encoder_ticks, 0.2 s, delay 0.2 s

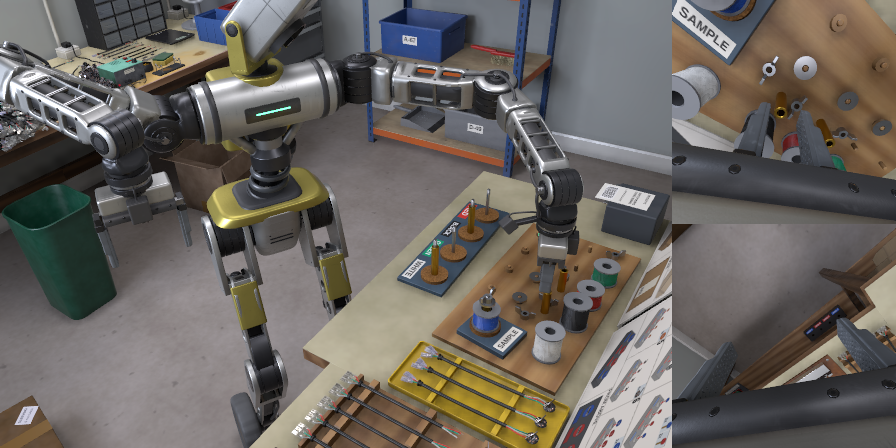R joints -13 127 21 118 -56 78 -145, 352 -305 291, 0 0 -100, 0 100 0, 110. L joints 88 49 -103 65 -85 77 -115, 536 379 91, 0 0 -100, -77 64 0, 30. Torso joints 420. Base. Camera 1229 -304 868, -77 29 -56, 39 92 -7
1898,3494,2290,3386,1415,2933,401,110,3053,2603,880,2783,1082,2927,742,30,420,0,0,2048

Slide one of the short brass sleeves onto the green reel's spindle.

1897,3495,2290,3385,1416,2933,400,110,3048,2592,881,2756,1082,2924,728,30,420,0,0,2048
